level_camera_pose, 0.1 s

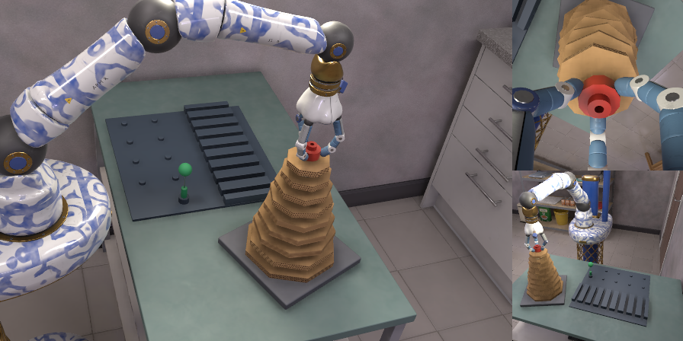R 203 765 1022, 0 100 0, 44 0 -90, 36, tips 0 -24 147, 23 14 146, -22 13 146. Base. Camera 1091, 7 63 77, 99 -11 0
R551691505500600500544500410036t500500500i500500500m500500500 B500500500

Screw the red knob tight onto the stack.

R551691505501600500499500400021t500509496i489494495m511493495
